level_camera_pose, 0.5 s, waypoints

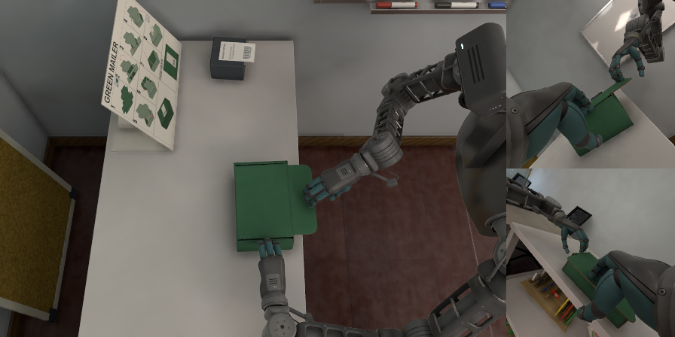R 189 1288 538, -37 91 -16, -83 -41 -38, 63, tips 15 8 124, 21 84 125, 4 87 125, -13 86 122. L 48 1301 383, -10 73 67, 5 68 -73, 50, tips 15 -15 124, 21 -79 125, 4 -79 125, -13 -80 122. Base. Camera 2147, 0 90 44, 100 0 0
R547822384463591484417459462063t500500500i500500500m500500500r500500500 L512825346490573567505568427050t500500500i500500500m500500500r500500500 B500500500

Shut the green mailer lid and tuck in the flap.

R548825384463591484417459462063t499500500i500501500m500499500 L513831346491577563507564423034i499522496m501513497
